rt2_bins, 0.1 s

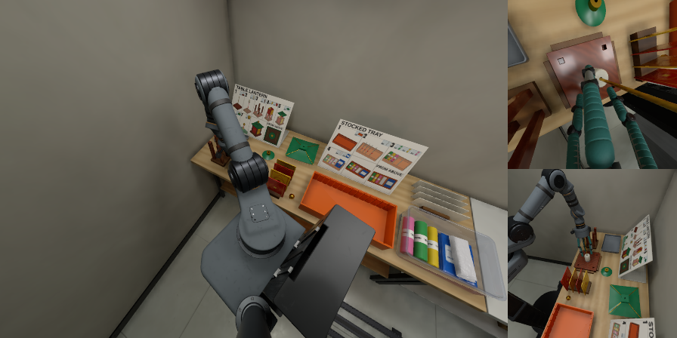R 430 -287 92, -28 -25 -93, -71 -60 37, 65. Camera -12 115 882, 37 -42 -83, -75 -67 0

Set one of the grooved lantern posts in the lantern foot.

0 134 133 144 133 127 137 167
